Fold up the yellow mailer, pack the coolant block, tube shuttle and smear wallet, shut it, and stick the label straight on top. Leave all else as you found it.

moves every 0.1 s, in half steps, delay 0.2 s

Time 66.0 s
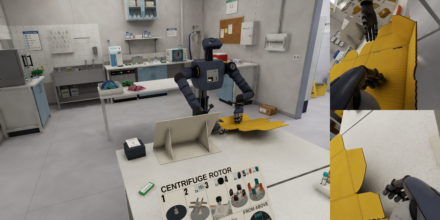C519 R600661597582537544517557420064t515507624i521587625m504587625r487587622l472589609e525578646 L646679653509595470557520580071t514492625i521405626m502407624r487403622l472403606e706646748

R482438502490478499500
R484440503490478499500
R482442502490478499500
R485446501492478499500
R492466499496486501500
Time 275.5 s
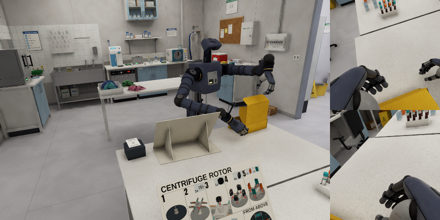C519 R632662579559563550549521415020t515529625i521565626m504564626r488565622l473567609e521614618 L667599604457588521455458579052t515487624i521420625m504420625r487419621l473417609e692578689

hold
hold
hold
hold
hold
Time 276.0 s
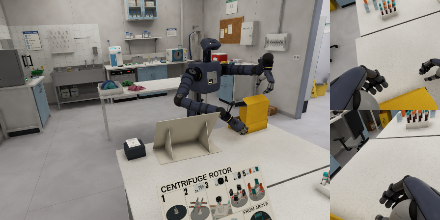C519 R631661580559563550549521415020t515529625i521565626m504564626r488565622l473567609e522614616 L666598606457588521454459579052t515487624i521420625m504420625r487419621l473417609e693578687

R497496505
hold
hold
R501504498 L504524483503496514500
R504506501 L503544475505492528500
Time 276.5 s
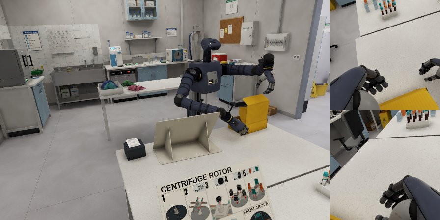C519 R631661580559563550549521415020t515529625i521565626m504564626r488565622l473567609e522614616 L666598606457588521454459579052t515487624i521420625m504420625r487419621l473417609e693578687

R527516506505496503500 L497548483509490533500
R553530515510494510500 L493538495510490531500
R576540523513492516500 L497536508510490528500
R586540527512492518500 L501534516509490526500
R579532530511492515500 L507524515515494525500
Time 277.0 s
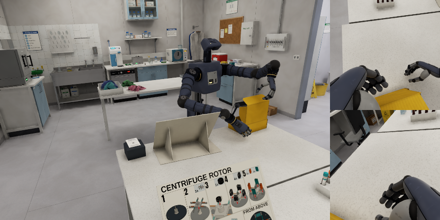C519 R641667583553563556551529419020t515529625i521565626m504564626r488565622l473567609e533617614 L665608603434572522461442572052t515487624i521420625m504420625r487419621l473417609e691587686

R565522533511494512500 L509514508521498522500
R547516535510496510500 L507510505525502517500
R536510537507496507500e537496499 L504508501521504512500
R527508543505496506500 L503506499513502506500
R518504544504498505500
